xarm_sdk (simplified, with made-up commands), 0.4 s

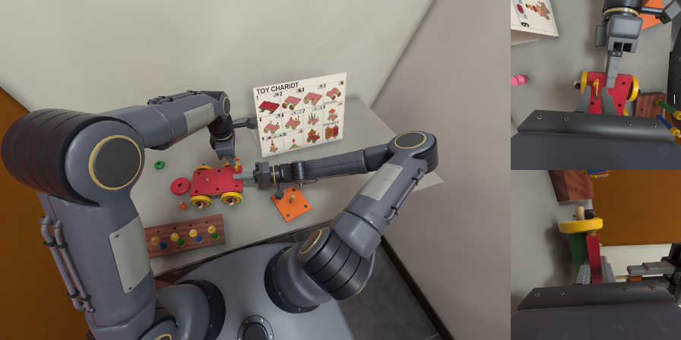R 414 -68 76, 25 96 -14, 4 14 99, 17. L 450 -67 146, -4 -12 -99, -97 25 0, 19. Base. Camera 42 -23 669, 54 -17 -82, -29 -96 0
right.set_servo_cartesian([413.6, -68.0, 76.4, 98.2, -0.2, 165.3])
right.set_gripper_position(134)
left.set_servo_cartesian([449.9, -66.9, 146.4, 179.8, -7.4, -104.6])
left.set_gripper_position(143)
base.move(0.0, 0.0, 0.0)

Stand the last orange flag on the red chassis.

right.set_servo_cartesian([413.9, -68.0, 77.4, 97.2, -0.2, 165.3])
right.set_gripper_position(57)
left.set_servo_cartesian([437.9, -32.9, 198.9, 180.0, -8.2, -103.8])
left.set_gripper_position(182)
base.move(0.1, -0.1, 0.0)
